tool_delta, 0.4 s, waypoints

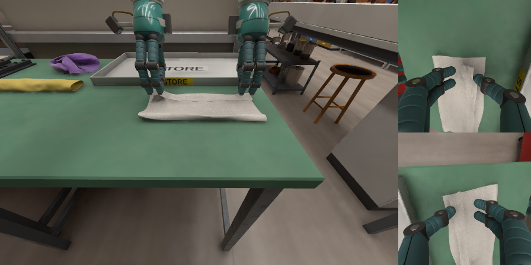R 107 148 319, 1 95 -33, -2 -33 -95, 30, tips 0 -24 145, 12 23 147, -12 23 147. L -97 146 316, 1 94 -33, 3 33 94, 30, tips 0 24 145, 12 -23 147, -12 -23 147. Base. Head 0 43. Camera 184, 0 68 73, 100 0 0

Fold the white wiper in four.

R499517473537499500501t500500500i500500500m500501500 L501484473463502499501t500500500i500500500m500500500 B500500500
